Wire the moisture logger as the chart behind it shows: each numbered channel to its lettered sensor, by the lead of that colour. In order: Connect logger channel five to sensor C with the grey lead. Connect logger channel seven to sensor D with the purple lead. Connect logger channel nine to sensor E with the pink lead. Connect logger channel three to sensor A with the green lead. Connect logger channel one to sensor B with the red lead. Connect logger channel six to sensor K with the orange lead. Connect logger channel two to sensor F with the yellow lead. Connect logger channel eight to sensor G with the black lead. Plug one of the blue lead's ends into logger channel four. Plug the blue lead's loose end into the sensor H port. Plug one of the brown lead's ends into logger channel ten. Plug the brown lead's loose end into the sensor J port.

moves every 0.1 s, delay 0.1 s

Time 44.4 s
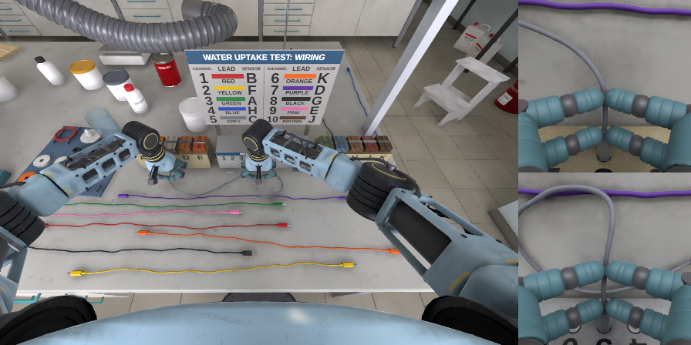C556 R497654352500600508400500498002t519491609i519509609m481509609r481490609e554585298 L420654352500600508400500500002t519509609i519491609m481490609r481510609e392580279 E500556

R501500499m500506500r500494500 Lm500495500r500506500
Rm500502500r500497500 Lt500502500r500504501
Ri500501500r500499500 Lm500499500
R501497497 L501497497r500500501
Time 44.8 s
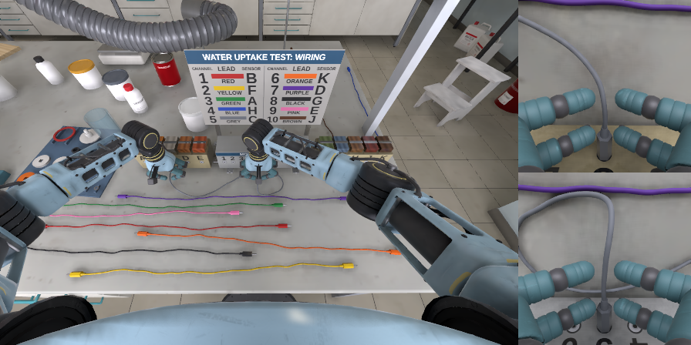C556 R497654351500600507400500498014t519485609i519515609m481515609r481484609e554585297 L420654351500600508400500500014t519515609i519485609m481484609r481516609e392580278 E500556

R501491495 L501492496499500500500m500501500r500499500
R501484492499500500500 L501485493
R502476484 L501477485498499500500
R504472475498502500500t500494500i500506500m500506500r500494500e521496502 L500472477498498501500t500506500i500494500m500494500r500506500
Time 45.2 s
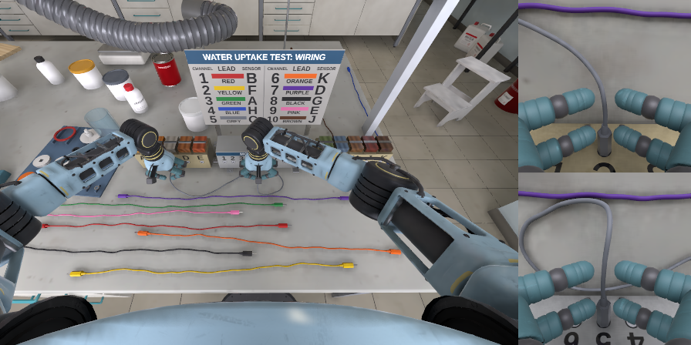C556 R497651350500600507400500498014t519485609i519515609m481515609r481485609e556584298 L420652350500600507400500499014t519515609i519485609m481485609r481516609e391579277 E500556

R510473470498507500500t500493500i500507500m500507500r500493500 L498472472498494500500t500507500i500493500m500492500r500507500
R517477471498513500500m500507500 L495476471498489500500m500493500
R523485478498518500500 L492484477498483500500
R526493485498521500500 L490492485498480500500
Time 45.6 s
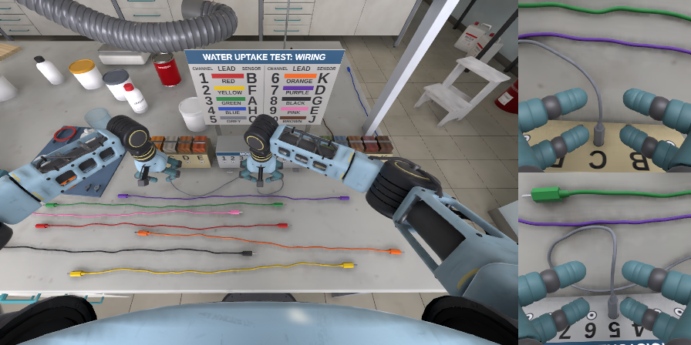C556 R500643342500600506400500506027t519478609i519521609m481521609r481478609e564584298 L419643342499600506400500492027t519522609i519479609m481478609r481522609e386575273 E500556

R528498490497523500500i500501500 L489497491498478499500i500499500
R529500493497523501500 L489499494498478499500
R529500494498523501500 L488500494498478499500
R529501493498523501500 L488500494498478500500
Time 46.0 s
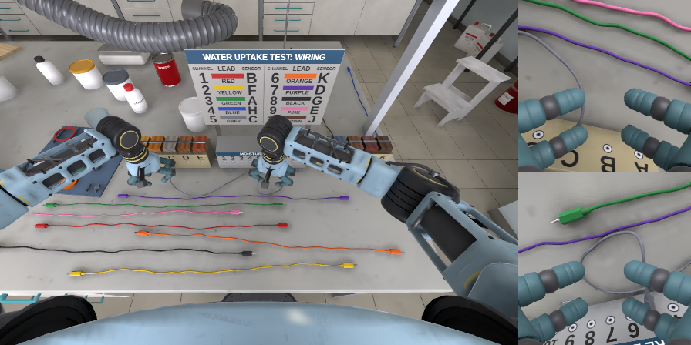C556 R509642339501600503405500531028t519478609i519522609m481523609r481478609e572586295 L415642339499600504405500469028t519522609i519478609m481478609r481522609e383574269 E500556

R529500493498523500500 L488500494498478500500
R529501494498523500500 L489499495498478499500
R529500495498523500500 L488500496499478499500
R529501495499523501500 L488500496499478499500
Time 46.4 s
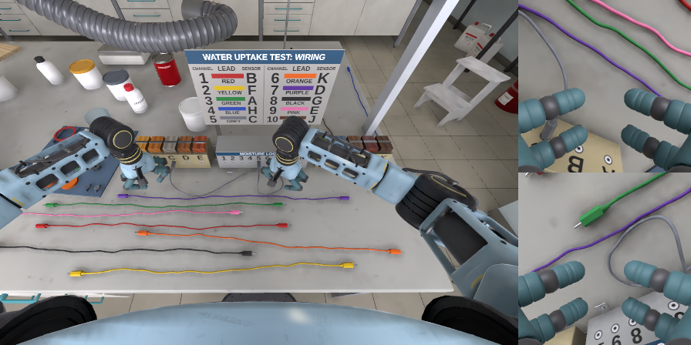C556 R519642337501600501417500556028t519478609i519523609m481523609r481478609e580588291 L411642338499600501417500444028t519522609i519477609m481478609r481522609e382573268 E500556

R530501495499523501500 L488500496499478499500
R530501495500523501500 L488500496499478500500
R530501495500523500500 L488500496500478500500e497495497
R530501495500523500500 L488500496500478500500
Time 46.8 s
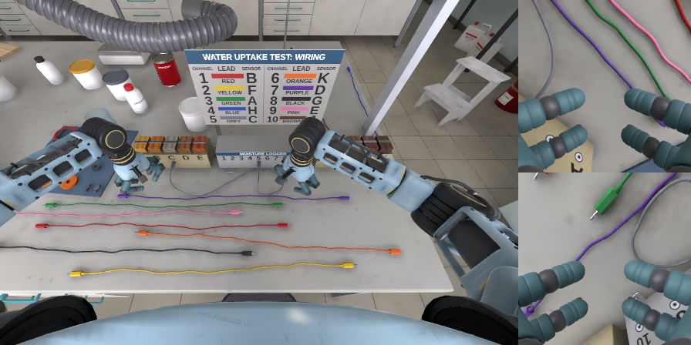C556 R527643336500600500432500573028t519478609i519523609m481523609r481478609e586588288 L407643337500600500431500427028t519522609i519477609m481478609r481522609e381573266 E500556

R530500496500523500500 L487500497500478500500
R530501496500523500500 L487500497500478500500
R530500496500523500500 L487500497500478500500
R531501495500523500500e519496488 L487500497501478500500
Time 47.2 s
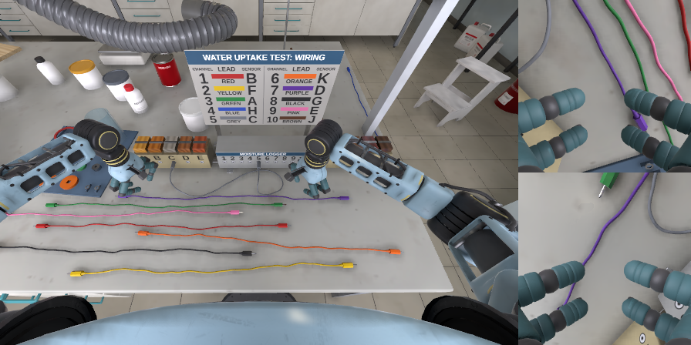C556 R536643335500600500453500588028t519478609i519523609m481523609r481478609e592589283 L403643336500600500451500413028t519522609i519477609m481478609r481522609e380572265 E500556

R531500496500523500500 L486500497500478500500
R531501496500523500500 L486500497500477500500
R531501496500523500500 L485500497500478500500
R532503496500522500500 L485502497500478501500
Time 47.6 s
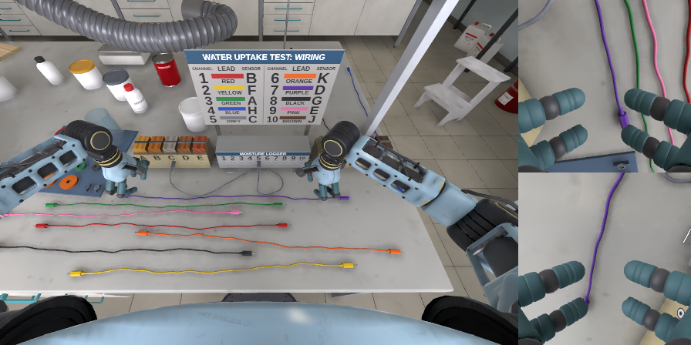C556 R546643334500600500477500597028t519478609i519523609m481523609r481478609e598587279 L398643336500600500474500403028t519522609i519477609m481478609r481522609e379571263 E500556

R536510495500520500500 L483508496500480501500
R538517494500516500500 L482515495500483501500
R534520493 L484519495500489500500
R526519494500505499500 L487520495
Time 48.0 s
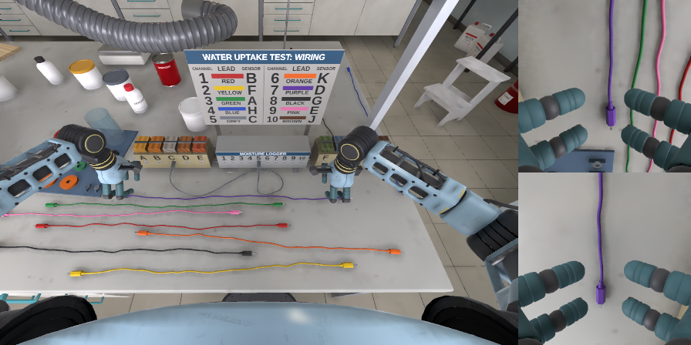C556 R557647333500600500498500600028t519478609i519523609m481523609r481478609e604586273 L393647335500600500495500400028t519522609i519477609m481478609r481522609e378571262 E500556

R516513496 L492514496501498500500
hold
R503502499500500500500
L500500499
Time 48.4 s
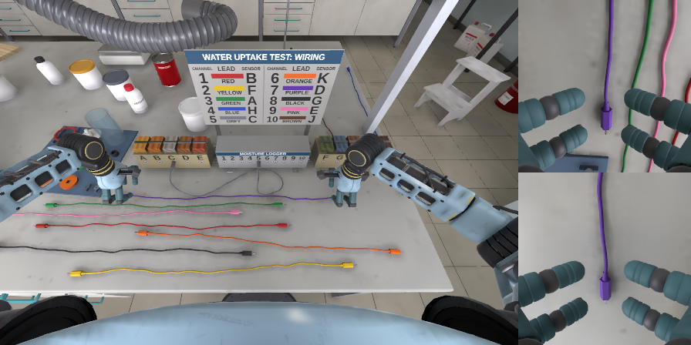C556 R562651332500600500501500600028t519478609i519523609m481523609r481478609e606586270 L390651334500600500499500400028t519522609i519477609m481478609r481522609e379572262 E500556

hold
hold
R499508499t500505500i500495500m500495500r500505500 L500507498t500495500i500505500m500505500r500495500
R499515499500499500500 L500515498
R498523499t500505500i500495500m500495500 L500522497t500495500i500505500m500505500r500495500
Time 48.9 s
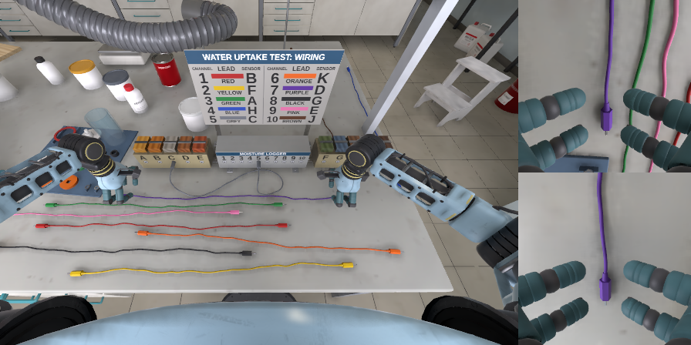C556 R562652332500600500501500600025t519480609i519521609m481521609r481479609e606586270 L390652334500600500498500400025t519520609i519479609m481479609r481521609e379572262 E500556

R499525499t500504500i500495500m500495500r500505500 L500525498
R499524499500499500500t500502499i500497499m500497499r500502499 L500523498t500498499i500503498m500503499r500497498
R500520499t500502500i500498500m500498500r500502500 L500520498t500498500i500503500m500502500r500498500
R500516499t500502499i500497499m500497499r500503499 L500515498t500498499i500503498m500503498r500497498
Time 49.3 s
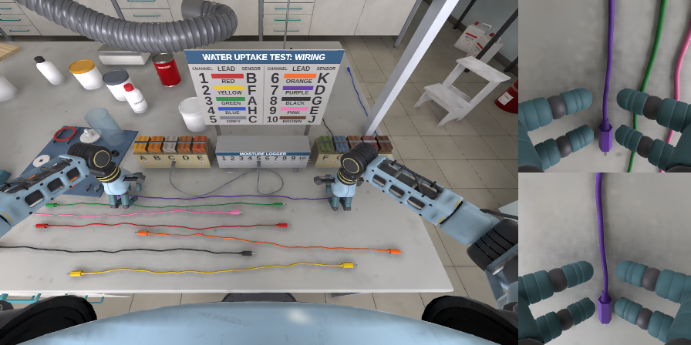C556 R561660332500600500500500600015t519484609i519516609m481516609r481484608e604589270 L390660333500600500498500400017t519516609i519483609m481483609r481517609e380576263 E500556

R501511499t500500501i500499500m500500501r500500501 L500511498t500500501i500500501m500500501r500500501
R500507499m500500501r500500501 L500507499500500500500t500498499i500503499m500503499r500497499
Rt500499501i500501501 Lt500500501i500500501m500500501r500500501
hold
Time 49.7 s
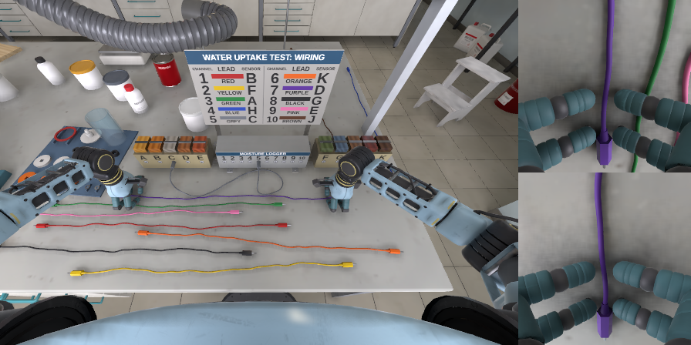C555 R561663333500600500500500600012t519486608i519514608m481515608r481485608e603590271 L389663334500600500499500400012t519514608i519486608m481486608r481514608e381578264 E500556

Rt500504501i500496501m500496501r500504501 Lt500496502i500504502m500504502r500497502
hold
Rt500504501i500496501m500496501r500504501 Lt500496501i500504501m500504501r500496501
Rt500504501i500496501m500496501r500504501 Lt500496501i500504501m500504501r500496501
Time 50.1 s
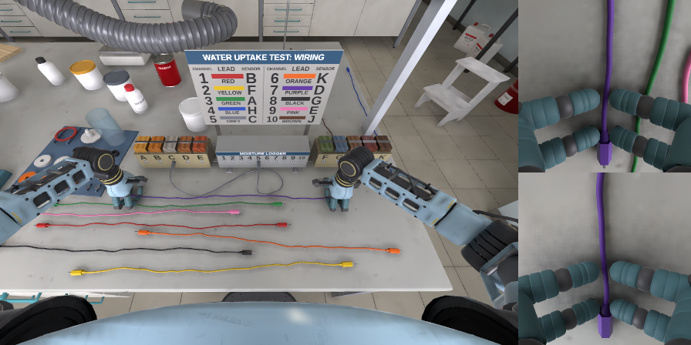C555 R561663333500600500499500600004t519490608i519511608m481511608r481489608e603590272 L389663334500600500498500400004t519510608i519490608m481489608r481511608e382578265 E500556

Rt500504501i500496501m500496501r500504501 Lt500496501i500504501m500502501r500498501
Rt500504501i500496501m500500501r500500501 Lt500496501i500504501m500499501r500501501
R501504499t500504501i500496501m500501501r500499501 Lt500496501i500504501
Ri500498500 Lt500499500i500501500m500501500r500499500
Rt500501499i500497498m500497498r500503498 Lt500498499i500503498m500504498r500496498
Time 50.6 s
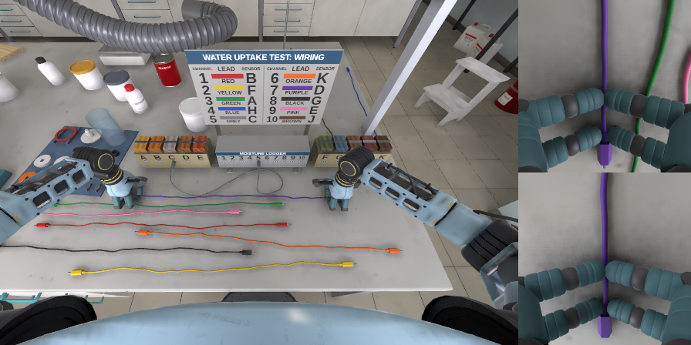C555 R561663333500600500499500600000t519494609i519508609m481510609r481490609e603590272 L389663334500600500498500400000t519506609i519492609m481490609r481510609e382578265 E500556

Rt500503497i500494496m500493496r500507496 Lt500497497i500507496m500507496r500493496
Rt500504496i500492494m500491494r500509494 Lt500495497i500508495m500508495r500492495
Ri500492495m500492495r500508495
R500503499 L500503499
R500502499 L500502499
R500500499 L500500499
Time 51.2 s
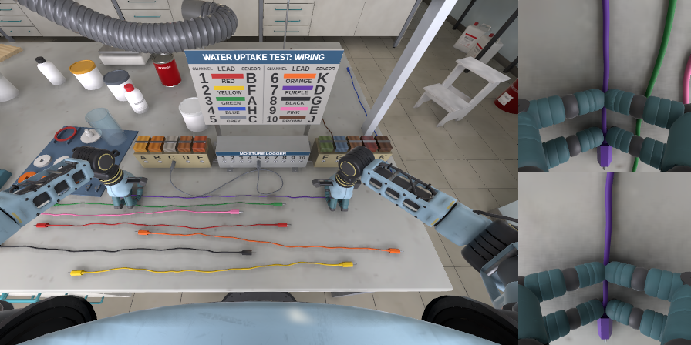C555 R561663333500600500500500600000t519494607i519507607m481508607r481492607e603590271 L389663334500600500498500400000t519506608i519493608m481492608r481509608e382578264 E500556

R500498499r500507496 L500499499
R500493499 L501493499
R499485499 L502485499t500496497
R497476499 L504476499
